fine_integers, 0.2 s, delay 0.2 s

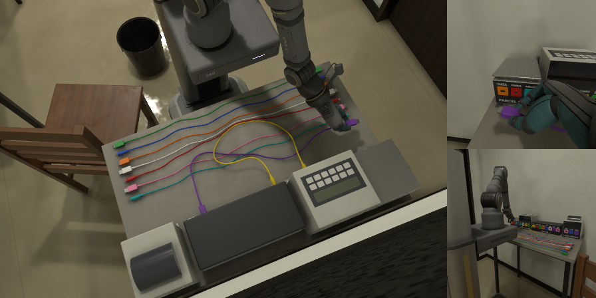R 471 256 81, 18 65 -74, 96 -27 0, 5, tips 13 26 104, 14 51 105, 6 38 53. Base. Camera 732 -175 974, -34 9 -94, 37 93 -5
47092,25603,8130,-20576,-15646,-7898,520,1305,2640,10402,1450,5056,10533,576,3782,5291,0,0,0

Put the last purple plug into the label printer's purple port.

48529,20000,12267,-23669,-12254,-9016,0,1728,5148,9310,1807,2636,9316,577,3785,5281,6,5,1
